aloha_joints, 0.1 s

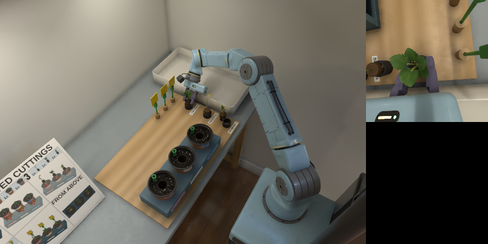R joints 39 56 23 68 -9 95 29, 625 -174 855, -3 68 -74, 100 5 1, 29. Torso joints 413. Base. Camera 114 556 1797, 37 -50 -78, -83 -55 -4
[0.684, 0.972, 0.396, 1.179, -0.159, 1.663, 0.498, 0.40, 0.413, 0.000, 0.000, 0.000]

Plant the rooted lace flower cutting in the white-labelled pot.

[0.682, 0.959, 0.397, 1.170, -0.163, 1.682, 0.498, 0.32, 0.413, 0.000, 0.000, 0.000]
